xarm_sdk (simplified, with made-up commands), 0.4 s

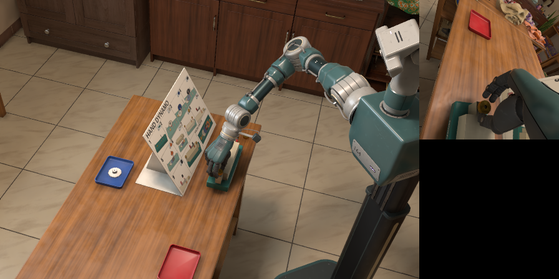R 390 -358 91, 0 -1 -100, 88 47 0, 27, tips 15 25 125, 23 68 126, 6 67 125, -10 41 61, -22 40 56. Base. Camera 969 752 1481, -31 -64 -70, -92 38 6
arm.set_servo_cartesian([390.0, -357.6, 90.6, -179.7, 0.4, 118.0])
arm.set_gripper_position(240)
arm.move_thumb(14.8, 25.3, 124.9)
arm.move_index(23.5, 67.6, 125.9)
arm.move_middle(5.8, 67.2, 125.3)
arm.move_ring(-9.9, 40.9, 61.2)
arm.move_little(-21.7, 39.9, 56.3)
base.move(0.0, 0.0, 0.0)

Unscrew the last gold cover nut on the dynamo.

arm.set_servo_cartesian([387.2, -356.8, 89.9, -180.3, 0.5, 83.4])
arm.set_gripper_position(230)
arm.move_thumb(15.3, 26.2, 124.7)
arm.move_index(23.4, 67.5, 125.9)
arm.move_middle(5.8, 67.6, 125.2)
arm.move_ring(-9.9, 39.9, 65.2)
arm.move_little(-21.7, 39.9, 58.3)
base.move(-0.1, 0.0, 0.0)
